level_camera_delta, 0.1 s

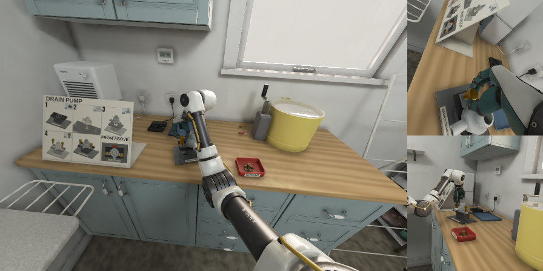R -83 380 555, 2 100 0, -88 1 48, 25, tips 15 26 124, 24 66 125, 7 66 125, -10 40 64, -21 39 58. Base. Head -32 28. Camera 504, 3 55 83, 100 -5 0

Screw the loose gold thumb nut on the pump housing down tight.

R500498501500455502497t500498500i500496500m500496500r500500503l500500502 B500500500
